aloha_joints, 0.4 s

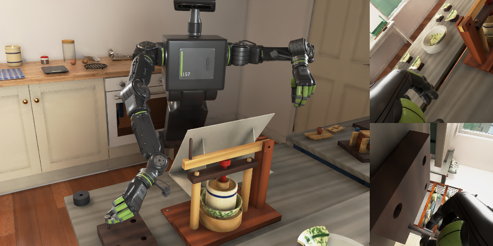R joints 74 15 -131 38 -147 56 -129, 677 -383 836, 4 -87 -50, 100 5 0, 6, tips 15 31 125, 16 61 126, 6 44 75, -10 40 66, -21 39 59. L joints 90 87 -74 126 80 -71 34, 410 336 1099, 0 -1 -100, -99 13 0, 32, tips 15 -24 124, 24 -70 125, 7 -71 125, -10 -40 66, -21 -39 59. Torso joints 464. Base. Camera 1516 -327 1483, -91 18 -37, 18 98 3
[1.564, 1.518, -1.286, 2.204, 1.393, -1.244, 0.593, 0.33, 0.015, -0.024, 0.124, 0.024, -0.070, 0.125, 0.007, -0.071, 0.125, -0.010, -0.040, 0.066, -0.021, -0.039, 0.059, 1.294, 0.259, -2.285, 0.660, -2.558, 0.980, -2.247, 0.06, 0.015, 0.031, 0.125, 0.016, 0.061, 0.126, 0.006, 0.044, 0.075, -0.010, 0.040, 0.066, -0.021, 0.039, 0.059, 0.464, 0.000, 0.000, 0.000]

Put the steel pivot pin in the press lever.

[1.564, 1.518, -1.286, 2.205, 1.393, -1.244, 0.593, 0.34, 0.015, -0.024, 0.124, 0.024, -0.071, 0.125, 0.006, -0.071, 0.125, -0.010, -0.040, 0.065, -0.021, -0.039, 0.059, 1.305, 0.266, -2.285, 0.680, -2.558, 0.990, -2.246, 0.00, 0.017, 0.051, 0.119, 0.019, 0.042, 0.119, 0.006, 0.044, 0.072, -0.010, 0.040, 0.063, -0.021, 0.039, 0.057, 0.464, 0.000, 0.000, 0.000]
